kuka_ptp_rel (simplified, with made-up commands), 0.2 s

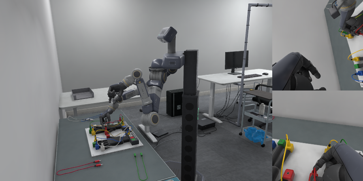R joints -32 56 -52 40 44 -39 42, 455 336 832, -28 43 -86, 86 50 -3, 2, tips 14 35 125, 17 59 126, 7 44 68, -10 42 60, -21 41 54. L joints 84 39 -27 136 45 -111 -47, 321 448 1075, 20 61 -76, -95 31 0, 11, tips 15 -28 125, 15 -65 125, 6 -44 74, -10 -41 66, -21 -39 60. Torso joints 580. Base. Camera -264 1507 1451, 36 -90 -25, -93 -36 -4

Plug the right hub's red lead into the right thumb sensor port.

R: PTP_REL {A1 0.61, A2 -0.48, A3 -0.26, A4 2.02, A5 -1.62, A6 -0.07, A7 1.46}
R: GRIP(7.5)
R: SET_index({index_x -1.5, index_y 1.2, index_z -0.4})
R: SET_middle({middle_x -1.0, middle_y 0.8, middle_z 2.4})
L: PTP_REL {A1 0.02, A2 0.01, A3 0.03, A4 0.06, A5 0.05, A6 -0.05, A7 0.03}
L: GRIP(11.5)
